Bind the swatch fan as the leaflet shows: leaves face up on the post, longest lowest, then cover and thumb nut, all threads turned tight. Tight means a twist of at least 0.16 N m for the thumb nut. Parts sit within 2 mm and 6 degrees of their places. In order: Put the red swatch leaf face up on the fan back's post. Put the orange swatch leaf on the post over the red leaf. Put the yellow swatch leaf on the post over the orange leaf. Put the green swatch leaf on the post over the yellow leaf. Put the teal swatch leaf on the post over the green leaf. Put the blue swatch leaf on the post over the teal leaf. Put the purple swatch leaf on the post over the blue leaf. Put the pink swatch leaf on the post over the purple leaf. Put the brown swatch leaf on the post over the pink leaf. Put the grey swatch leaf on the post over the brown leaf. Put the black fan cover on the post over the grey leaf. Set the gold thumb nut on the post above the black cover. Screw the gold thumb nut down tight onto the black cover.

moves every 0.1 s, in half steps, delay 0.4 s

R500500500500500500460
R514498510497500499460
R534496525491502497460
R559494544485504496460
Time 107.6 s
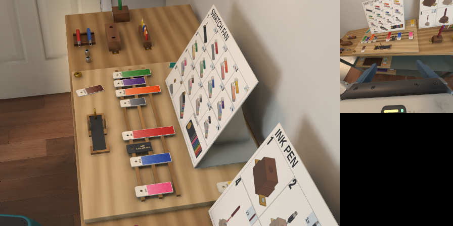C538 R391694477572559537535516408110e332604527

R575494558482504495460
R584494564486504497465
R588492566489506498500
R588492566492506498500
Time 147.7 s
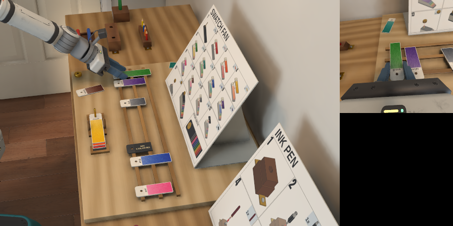C538 R463746616575565513518499402035e353654571

R487454449500536500500
R486476444499540503500
R486492444499540503500
R486496444499540503500
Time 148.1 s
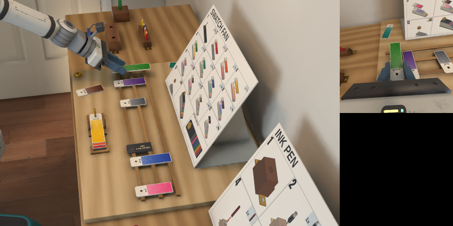C538 R462737612577563507509500400035e347652568

R486498444500540500500
R486500444500540500500
R485502442498540501500
R485500442499540503500
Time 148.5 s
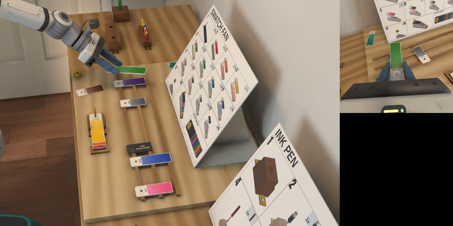C538 R459733600575565485480500402035e344651567

R486500444501540502500
R486502444500540500500
R486502444500542500500
R486500444500542500500
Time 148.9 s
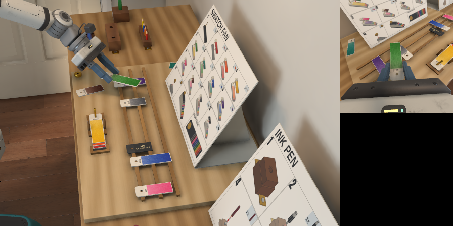C538 R456733590569565467457500410035e345651567

R483500444500540500500
R483500444498540501500
R483500444499540503500
R486500444501540502500
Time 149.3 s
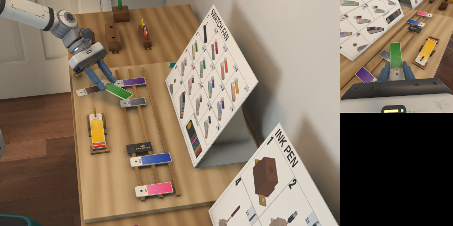C538 R453733578556565449432501426035e347652568

R483500444500540500500
R484500445500540500500
R486500451500536500500
R488500457500530500500
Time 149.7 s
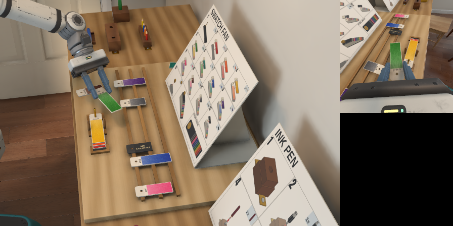C538 R449733566539565435414500449035e351653568

R490504468498522501500
R494508480498514501500
R498508489498508501500
R499508496
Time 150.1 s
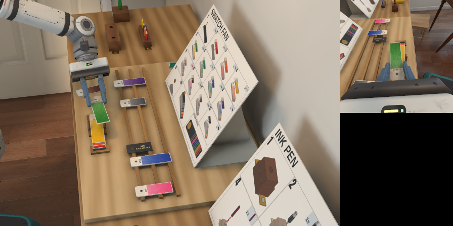C538 R445733555518566427403500476035e356655568

R500506500
R500504500
R500502500
hold
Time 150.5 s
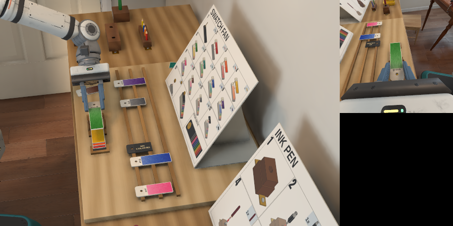C538 R445735552513565425401500483035e358655568

hold
hold
R500502500
R499502498499500498500
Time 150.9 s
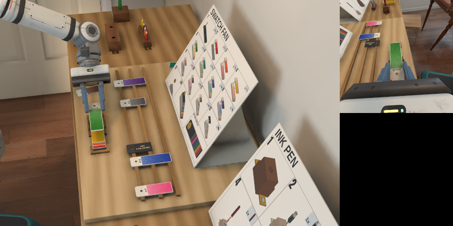C538 R445735552513565425402499483035e359656568

R499506498
R500508500
R502518499
R500526500
R500530500
R500528500
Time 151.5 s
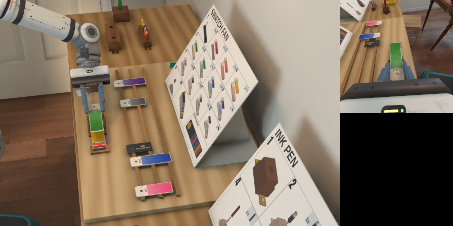C538 R445737552513564425402500483035e359656568

R500520500
R500510500498500501510
hold
hold
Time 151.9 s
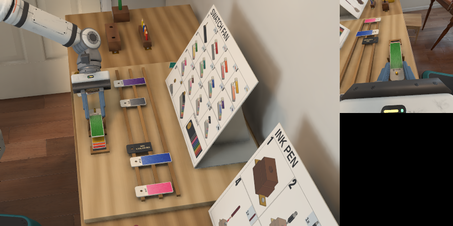C538 R445742552513564425402500483035e361656569

hold
hold
hold
R500500500
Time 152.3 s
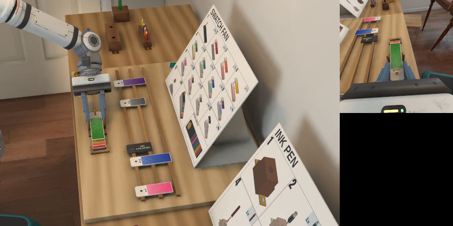C538 R445743552513564424402499483041e363657569

R500496500
R499476498
R503452505502498499500
R524442532503486501500
R547450562503474501500
R565468581501466502500
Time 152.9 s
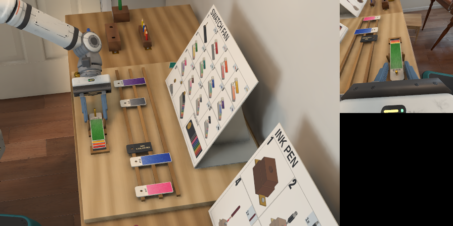C538 R445743552513564424402499483045e362657569

R571486587502464499504
R575498589503464501500
R575502592503464501500
R575506592503462501500
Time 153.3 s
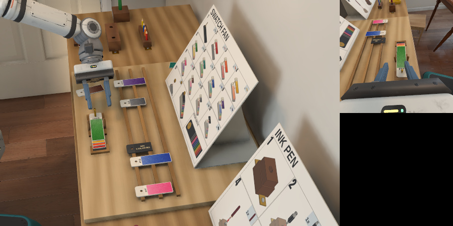C538 R450734558520565427404500474045e360656570

R575508592503462501500
R575508589503462501500
R576510591503462501500
R576510591503462501500
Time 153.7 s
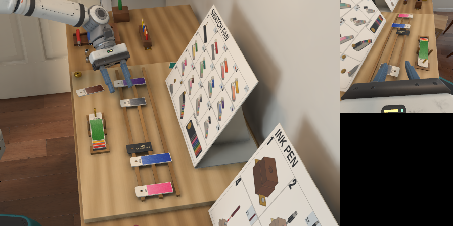C538 R467732579539567436415499447049e367661578

R576510591503462501500
R577510588501462502500
R579512584501462502500
R585514578501460502500
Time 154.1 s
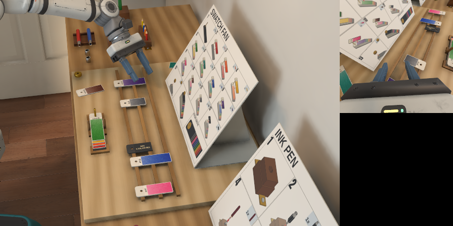C538 R481734595552568448429499429049e373665583

R589516570502460499500
R594520560502460499500
R593522551502462499500
R578518536502470499500
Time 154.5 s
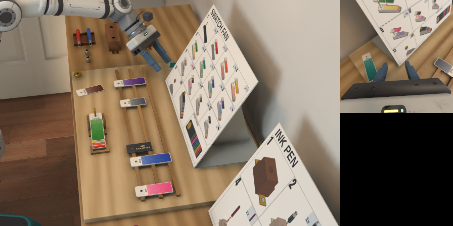C538 R499736615563570466454499411049e385676590

R557512527502476499500
R533506514502486499500
R518504505500492500500
hold
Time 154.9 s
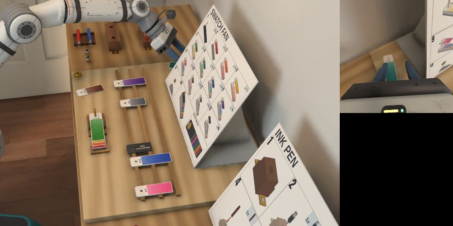C538 R516740626569571483476499403049e394687593

hold
R500502500
hold
R500500500
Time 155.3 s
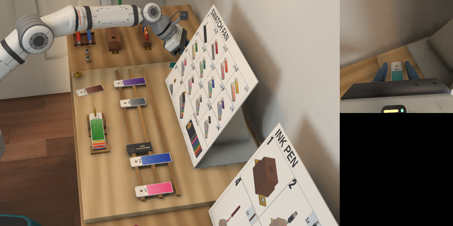C538 R524742630570571491488500401049e400694594

hold
hold
hold
R500508500
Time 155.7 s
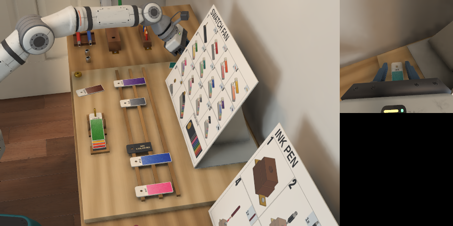C538 R525742630570571492488500401049e400694594

R497518499
R497522499
R497518499
R500516500
R500512500
R500508500
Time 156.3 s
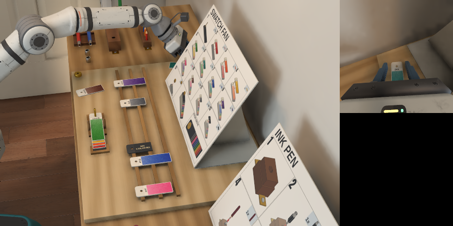C538 R524744630570571492488500401049e400694594

hold
R500506500
R500506500500500500476
hold
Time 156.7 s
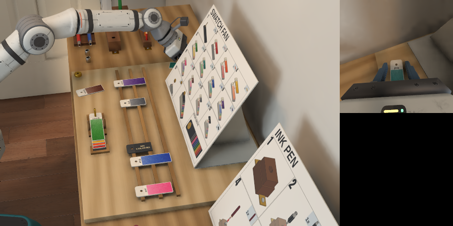C538 R524747630570571492488500401049e400695594

hold
hold
hold
hold
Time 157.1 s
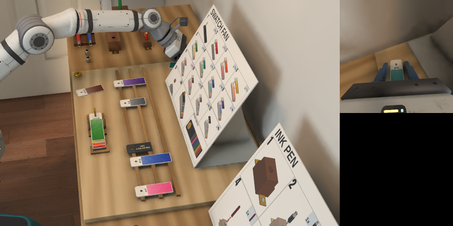C538 R524747630571570491488500401037e400694594

R500492500
R494476499
R464462486500496500500
R427458475500492500500
R401464465501490497500
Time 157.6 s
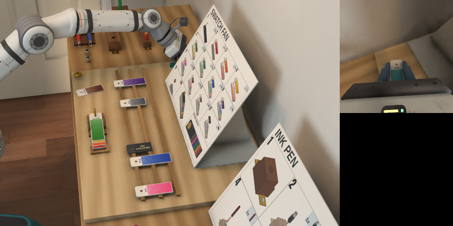C538 R524747630570571491488500401035e400694594

R396480462499488498500
R395492460499486498500
R398492456499486496500
R399490455499484491500
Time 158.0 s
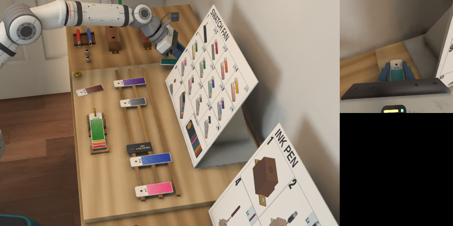C538 R512739625572570495493500400035e389678588

R401492451500482490500
R404496447500476490500
R408500444499470491500
R420506446499464496500
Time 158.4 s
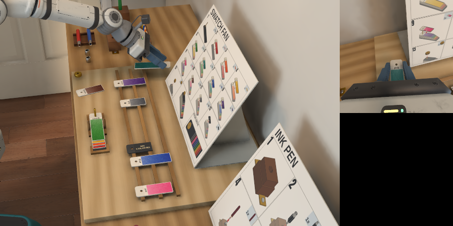C538 R490737617575566502504499400035e370662578

R433508449500462500500
R450508452500460500500
R461506457498460501500
R470502460497462502500
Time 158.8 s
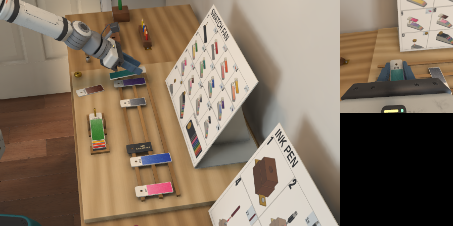C538 R471737606577561518524499403035e352653566

R476494461495462503500
R481488462495462506500
R484484462494462509500
R485480464494462509500
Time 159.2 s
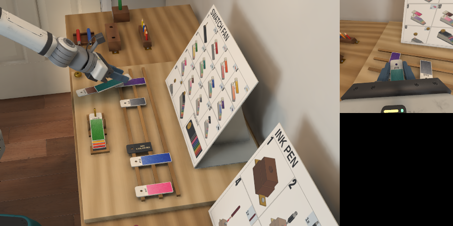C538 R463738598570562537548498412035e346651561

R484478462493462507500
R485478460495462506500
R484480458496462505500
R482484456497460502500
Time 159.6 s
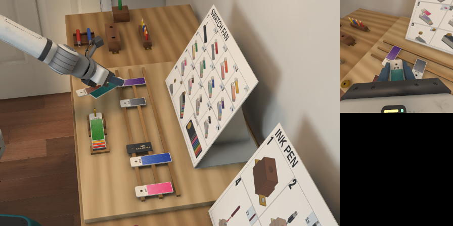C538 R458734589552567553572499431035e346651556

R480490453497460502500
R479494451498460501500
R479496451501460502500
R478498450500460500500
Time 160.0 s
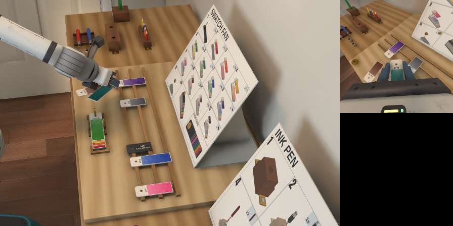C538 R455731582536570562587499450035e349652554

R477502448500462500500
R477504448500462500500
R478506450500462500500
R482508456500464500500
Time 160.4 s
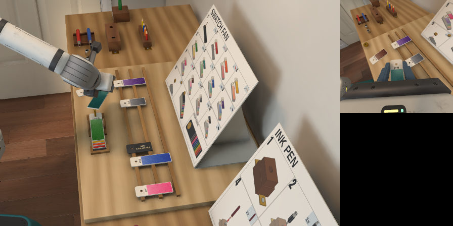C538 R451729572516570569597500477035e355654550

R485512464500470500500
R489514476500480500500
R494514487500490500500
R498512497
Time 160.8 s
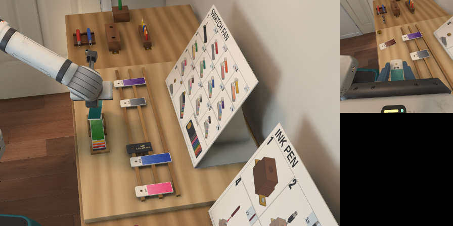C538 R446730561497570571600499505035e363657545

R498510501
R499506503
hold
R500502500
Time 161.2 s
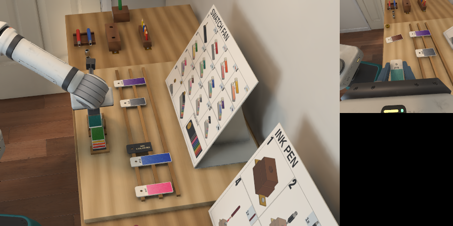C538 R444733557488570570598499517035e368659542

hold
hold
hold
R504500499501500502500
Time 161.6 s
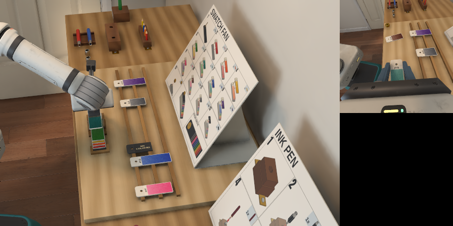C538 R444734557488570570598499517035e368659542

R506500498504500502500
hold
hold
hold
hold
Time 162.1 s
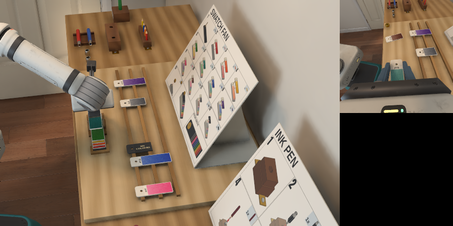C538 R444734557488570571599500517035e368660542

hold
hold
hold
R502498503
R502498506
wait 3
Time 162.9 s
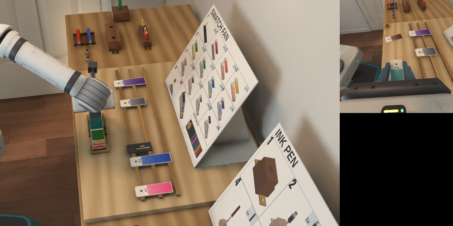C538 R445734557488569571599500517035e369660542

hold
hold
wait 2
R501500497
R499500496
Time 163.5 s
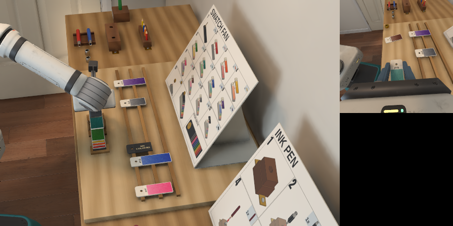C538 R445734558488569571599500517035e369660542

hold
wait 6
R499500498
hold
hold
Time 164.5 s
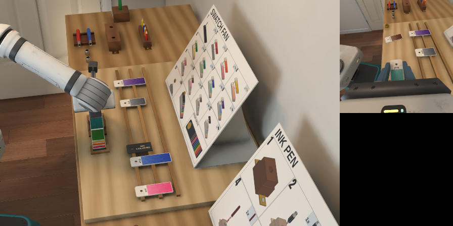C538 R445734557488569571599500517035e369660542

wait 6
R501498502
R501498504
hold
R499500503
hold
hold
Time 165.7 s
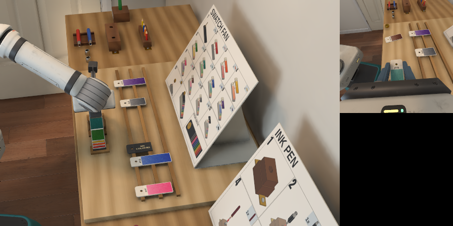C538 R445734557488569571599500517035e369660542

hold
hold
hold
R501500497
R499500496
R499500496
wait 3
